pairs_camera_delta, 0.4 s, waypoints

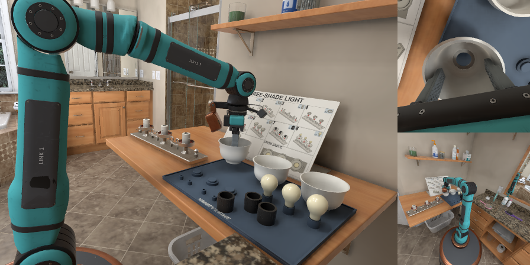R 128 53 863, -4 96 26, -15 25 -96, 73. Base. Camera 1156, 5 -96 -26

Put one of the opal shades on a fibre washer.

position x=-62 y=-74 z=+36 grip=+4
